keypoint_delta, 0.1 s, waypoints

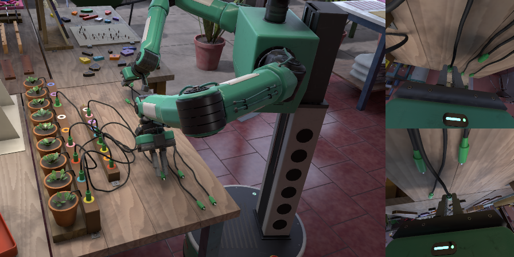R -232 754 1513, -49 73 47, -75 -9 -65, 13. L -35 752 919, 26 76 -60, 90 4 44, 13. Camera 803, 4 54 84, 100 -8 0

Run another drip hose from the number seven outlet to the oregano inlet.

R506468503480507468499504486 L498452507477517513501516522
